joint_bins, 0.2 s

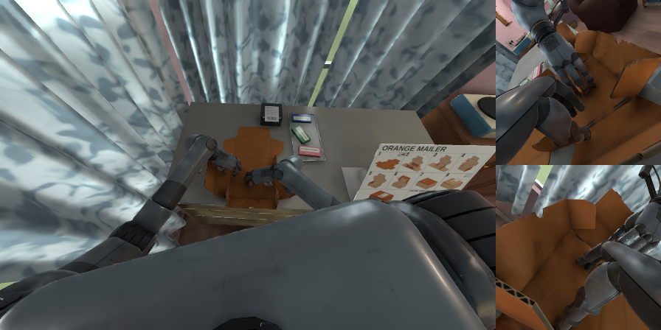R joints -13 29 -27 110 48 -55 -57, 376 -134 796, 9 1 -100, 27 96 4, 94, tips 16 -12 122, 28 99 126, 6 100 124, -17 101 121. L joints 21 13 -38 84 57 -77 -69, 452 -13 833, 0 0 -100, 28 96 0, 29, tips 17 -24 124, 26 -70 125, 6 -70 125, -15 -70 121. Torso joints 793. Base. Head -14 62. Camera 108 -14 1529, 46 -12 -88, -24 -97 0

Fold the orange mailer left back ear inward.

128 128 128 128 128 128 128 243 128 128 128 128 128 128 128 128 128 128 128 128 150 128 119 101 144 140 123 77 128 128 128 128 128 128 128 128 128 128 128 128 128 128 128 128 128 128
